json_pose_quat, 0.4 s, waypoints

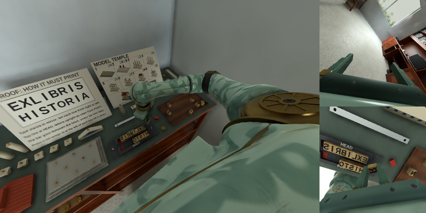R 409 -180 878, -1 0 -100, 47 -89 0, 25. L -32 376 627, -91 34 -25, 11 75 65, 110. Base. Head -38 51. Camera 121 -47 1381, 49 -39 -78, -62 -79 0
{"right": {"position": [0.409, -0.180, 0.878], "rotation": [0.001, -0.971, -0.240, 0.005], "gripper": 0.025}, "left": {"position": [-0.032, 0.376, 0.627], "rotation": [0.522, 0.148, -0.776, -0.321], "gripper": 0.110}, "base": [0.000, 0.000, 0.000], "head": [-0.663, 0.893]}

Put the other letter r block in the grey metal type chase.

{"right": {"position": [0.388, -0.091, 0.878], "rotation": [-0.001, -0.826, -0.563, 0.004], "gripper": 0.016}, "left": {"position": [-0.033, 0.376, 0.627]}, "base": [0.000, 0.001, 0.000], "head": [-0.648, 0.901]}
